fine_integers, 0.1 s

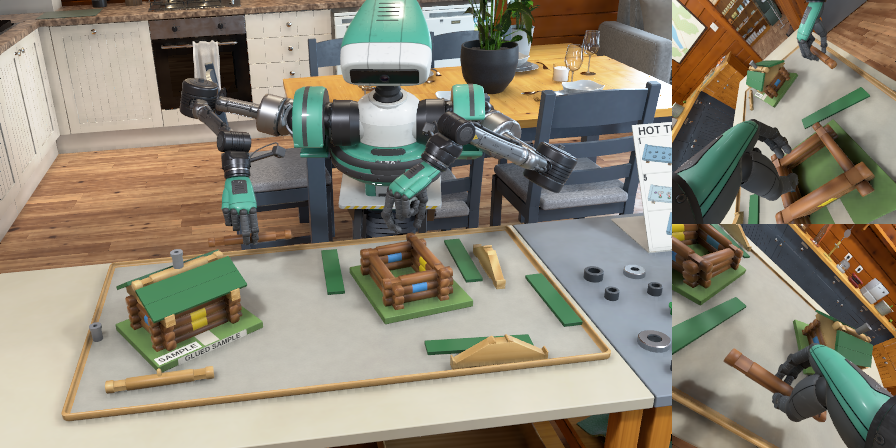R 449 -307 903, -1 -1 -100, 97 26 -1, 15, tips 15 32 124, 24 61 125, 6 62 125, -10 43 56, -22 42 51. L 545 53 982, 3 3 -100, -37 93 1, 30, tips 15 -24 125, 24 -69 125, 7 -70 126, -10 -40 66, -22 -39 60. Base. Camera 1920 70 1627, -90 -11 -42, -10 99 -4
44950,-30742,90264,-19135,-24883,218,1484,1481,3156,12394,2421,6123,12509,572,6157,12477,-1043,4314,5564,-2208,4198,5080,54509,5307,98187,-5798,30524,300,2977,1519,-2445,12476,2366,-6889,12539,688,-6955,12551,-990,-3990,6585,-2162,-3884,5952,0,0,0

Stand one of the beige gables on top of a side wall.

44862,-30717,88290,-19139,-24904,185,46,1781,4965,11784,2306,5277,12231,551,5352,12125,-1066,4345,5551,-2164,4196,5071,54389,5262,96139,-5778,30507,333,2960,1532,-2433,12479,2363,-6949,12532,686,-6959,12548,-994,-3981,6585,-2147,-3921,5933,-18,-2,1
